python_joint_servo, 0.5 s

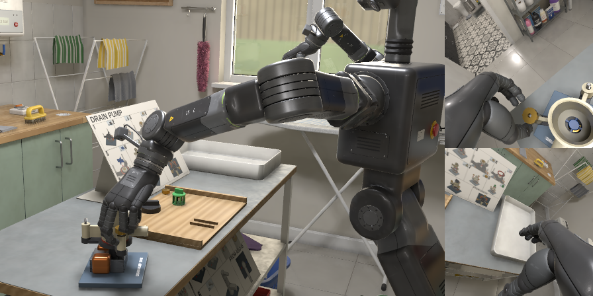R joints 97 51 -59 125 -102 106 -113, 392 -190 370, 0 0 -100, 100 0 0, 96, tips 15 -12 123, 21 106 124, 4 106 125, -13 107 122, -28 104 102. L joints 44 104 -65 106 59 -72 114, 285 639 128, 12 -7 -99, 10 -99 8, 37, tips 15 -18 125, 23 -70 125, 6 -70 126, -10 -40 66, -21 -39 60. Torso joints 367. Base. Camera -452 1282 539, 59 -77 -23, -79 -61 4
right.servo_j([1.685, 0.891, -1.027, 2.177, -1.782, 1.845, -1.975])
right.gripper.move(0.096)
right.move_thumb(0.015, -0.012, 0.123)
right.move_index(0.021, 0.106, 0.124)
right.move_middle(0.004, 0.106, 0.125)
right.move_ring(-0.013, 0.107, 0.122)
right.move_little(-0.028, 0.104, 0.102)
left.servo_j([0.770, 1.816, -1.130, 1.856, 1.036, -1.250, 1.995])
left.gripper.move(0.037)
left.move_thumb(0.015, -0.018, 0.125)
left.move_index(0.023, -0.070, 0.125)
left.move_middle(0.006, -0.070, 0.126)
left.move_ring(-0.010, -0.040, 0.066)
left.move_little(-0.021, -0.039, 0.060)
torso.move(0.367)
base.move(0.000, 0.000, 0.000)

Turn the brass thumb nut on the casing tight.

right.servo_j([1.684, 0.891, -1.027, 2.175, -1.783, 1.844, -1.976])
left.servo_j([0.771, 1.768, -1.102, 1.747, 1.047, -1.248, 1.917])
left.gripper.move(0.028)
left.move_thumb(0.016, -0.027, 0.125)
left.move_index(0.023, -0.069, 0.125)
left.move_ring(-0.010, -0.041, 0.066)
base.move(0.000, 0.000, 0.001)
